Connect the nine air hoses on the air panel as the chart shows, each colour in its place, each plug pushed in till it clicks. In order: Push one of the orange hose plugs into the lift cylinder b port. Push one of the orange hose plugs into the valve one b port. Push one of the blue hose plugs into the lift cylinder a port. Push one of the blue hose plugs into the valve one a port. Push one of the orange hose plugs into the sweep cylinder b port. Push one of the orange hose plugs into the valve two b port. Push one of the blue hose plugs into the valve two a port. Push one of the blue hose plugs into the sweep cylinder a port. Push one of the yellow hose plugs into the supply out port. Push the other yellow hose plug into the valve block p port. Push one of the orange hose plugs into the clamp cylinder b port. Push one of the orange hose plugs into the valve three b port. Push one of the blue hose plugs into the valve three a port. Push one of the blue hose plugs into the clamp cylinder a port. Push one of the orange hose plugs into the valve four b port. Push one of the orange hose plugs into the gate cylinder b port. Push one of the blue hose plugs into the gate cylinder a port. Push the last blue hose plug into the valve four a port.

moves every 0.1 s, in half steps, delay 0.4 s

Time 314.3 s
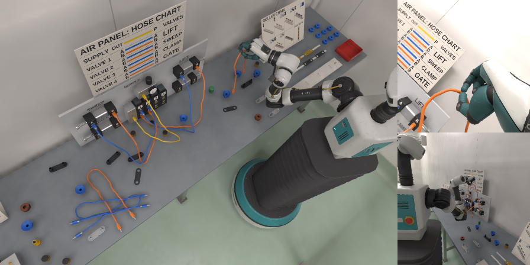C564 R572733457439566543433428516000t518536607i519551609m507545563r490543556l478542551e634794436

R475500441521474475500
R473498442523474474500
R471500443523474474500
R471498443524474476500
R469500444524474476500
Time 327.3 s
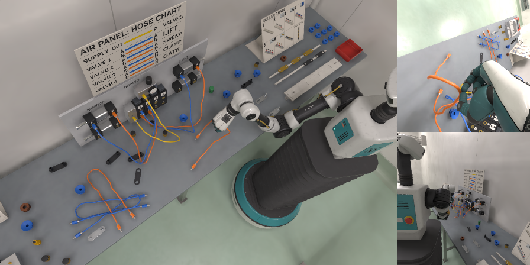C564 R562803404483591537449524417000t517537607i519551608m507545563r490543556l478542551e642801404

R553546537504492494500t501507496i501493495
R552548535500492491500
R553546537496490486500
R551548538492490484500
R550546536489488481500
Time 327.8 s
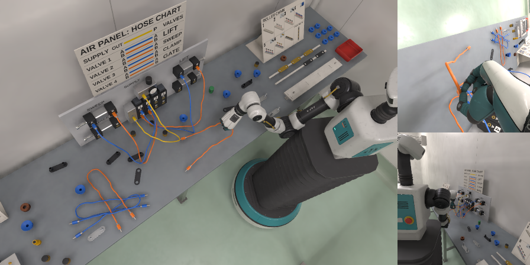C564 R574815414481589542453530417000t517536607i519551608m507545563r490543556l478542551e655811411

R547548535486488480500
R547548535483488477500t500509496i496493495
R547550538482488475500t501510495i497492494
R547552538480486476500t501512494i497490493
R547554538477486475500t502513493i500488491
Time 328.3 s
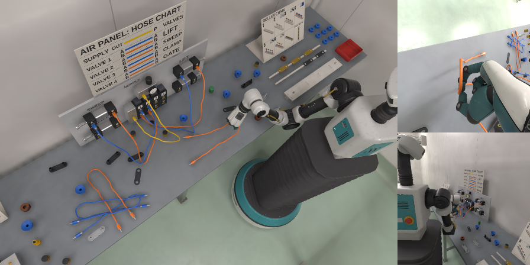C564 R586827423488592536464530412000t518536607i525550608m507545563r490543556l478542551e664816431

R544552537476486476500t504514492i503487490
R540552539476486476500t504515491i503486489
R537554540477488480500
R534556539477488480500t504513493i503487491
R532552536481490483500t503511494i502489492
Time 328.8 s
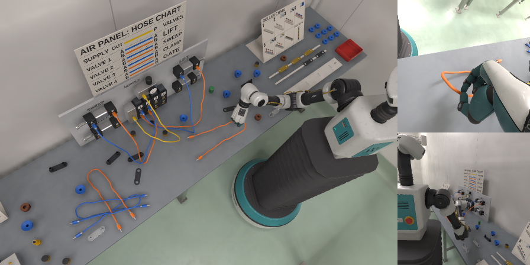C564 R599842433506598519481520404000t516537607i520550609m507545563r490543556l478542551e672811459

R529546533482490484500t503507496i502492494
R523540531485492487500
R519534526486494489500
R515528522489496492500
R514520516490496494500t502508496
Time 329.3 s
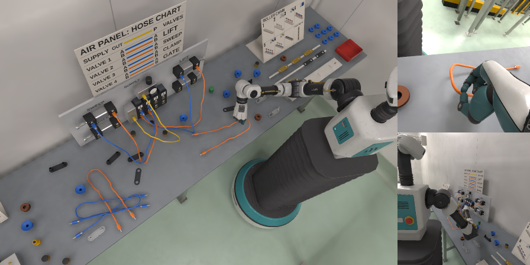C564 R607854441519598505492506401000t516537607i519550609m507545563r490543556l478542551e675805470

R508510507t501507497
R504502503t502508496i502492495
Rt502510495i502491494
R501498497t502511494i502492494
Rt502512493i502491493
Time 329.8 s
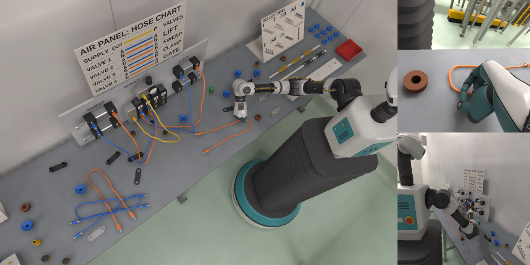C564 R611862446527596495497496400000t517538606i520548607m507545563r490543556l478542551e673804470

Rt502514492i502490492
hold
R499498498
hold
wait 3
Rt502511494i501492494m500500501r500499501
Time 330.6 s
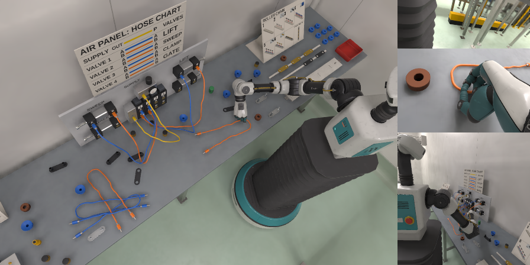C564 R611862446527596495497496400000t517539606i520549607m507545563r490543556l478542551e673804470

Rt501502498i500503498m500499505r500498504l501498502
Rt500490500i498515500m500498510r500498507l501498505
Rt500486502i497519501m500500508r500498508l501498508
Rt500487502m500500506r500499503l500499506
Rt500493501m500500503r500500502
Rr500500502
Rl500500501
hold
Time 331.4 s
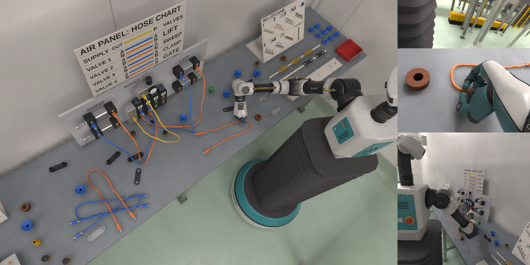C564 R611862446527596495497496400009t517530606i518564607m507544572r490541563l479539557e673804470

Rr500500501
R500492500
R500480500
R501464497
R503450496
R501440497
R502436499
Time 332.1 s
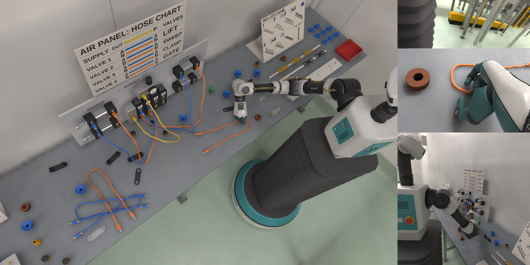C564 R611861447527596495497496400015t517526607i517568608m507543574r490540566l478539560e673803471

R499446498
R501468497499500498500
hold
hold
hold
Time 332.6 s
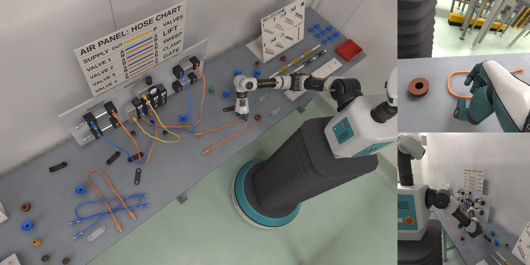C564 R611849447526596496497496400015t517526607i517568608m507543574r490540566l478539560e674798478

R483492492501512497500t500502499i500498499
R465486488503524496500t500506498i501494498m500500499r500500499l500500498
R447478481504538494500t500502499i500498499m499500500r499500500l501500500
R438474476505544491500t501506498i501495498m500500498r500500498l501500498
R430472473503552492500t500499501i500500501m500500501r500500501l500500501
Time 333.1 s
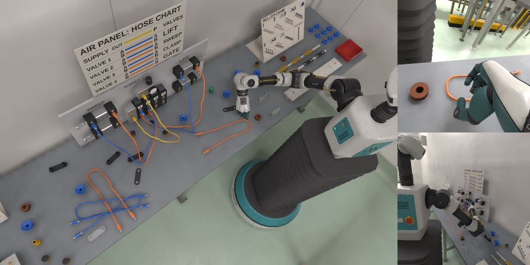C564 R610847446528596495495496400015t517526607i517568608m507543574r490540566l478539560e674797478

R426472471503556492500t501504499i501495499m500500499r500500499l500501499
R425474473503560492500t500498501i500500501m500500501r500500501l500500501
R427476472501560493500t501505498i501495498m500500499r500500499l500500499
R430482473502560495500t499499501i499502501m500500501r500500501l500500501
R433486476500560496500
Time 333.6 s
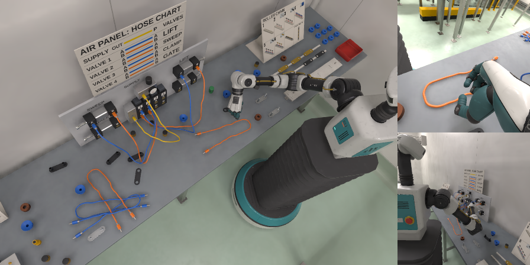C564 R595841441531594486458500409008t518530606i518563607m506543573r490540565l479539559e667799474

R438490476499560498500i499503502
R441494479500560500500m500500501
R446496479498560501500
R449496480498562501500
R454498482497560504500
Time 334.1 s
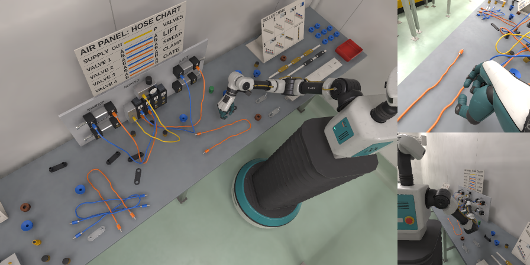C564 R578838435525593472420504440007t517531606i518563607m506543574r490540566l478539559e663803466

R456498481498560505500
R461498483496560506500
R465496481496560506500
R470498483496560506500
R472500482496560506500
